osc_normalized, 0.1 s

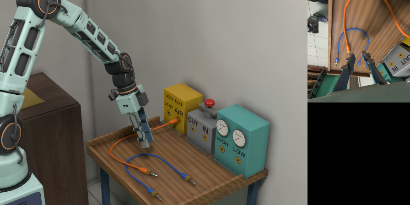R 522 22 105, 19 -28 -94, 83 55 0, 30. Base. Camera -257 -1127 999, 51 72 -48, 82 -58 0

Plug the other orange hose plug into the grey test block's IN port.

[-0.059, -0.035, -0.036, 0.003, -0.005, -0.097, 0.57, 0.000, 0.000, 0.000]
